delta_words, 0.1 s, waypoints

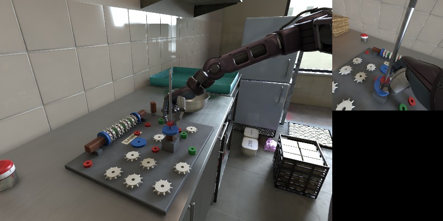R 10 256 509, -21 89 -40, -89 0 46, 11, tips 13 22 104, 13 53 106, 6 37 54, -8 35 48, -18 35 44. Base. Camera 372, 0 40 92, 100 1 0

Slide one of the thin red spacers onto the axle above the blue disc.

R down 16 tipaway 0 close 11t500506499i501493498m500500500r500501500l500500500 B500501500
